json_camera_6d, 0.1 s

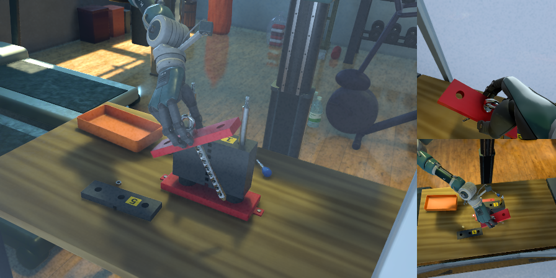R -31 -12 754, 46 86 21, -43 42 -80, 50, tips 10 15 124, 23 79 125, 5 80 126, -10 43 56, -22 42 51. Base. Camera 1395, 7 -87 -49
{"arm": {"position": [-0.031, -0.012, 0.754], "rotation": [0.780, -0.272, -0.563, -0.429, 0.422, -0.799], "gripper": 0.050, "thumb": [0.010, 0.015, 0.124], "index": [0.023, 0.079, 0.125], "middle": [0.005, 0.080, 0.126], "ring": [-0.010, 0.043, 0.056], "little": [-0.022, 0.042, 0.051]}, "base": [0.000, 0.000, 0.000]}

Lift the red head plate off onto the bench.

{"arm": {"position": [-0.039, 0.036, 0.758], "rotation": [0.686, -0.418, -0.595, -0.436, 0.418, -0.797], "gripper": 0.035, "thumb": [0.018, 0.047, 0.116], "index": [0.022, 0.064, 0.122], "middle": [0.006, 0.064, 0.121], "ring": [-0.010, 0.043, 0.055], "little": [-0.021, 0.041, 0.051]}, "base": [0.000, 0.000, 0.000]}
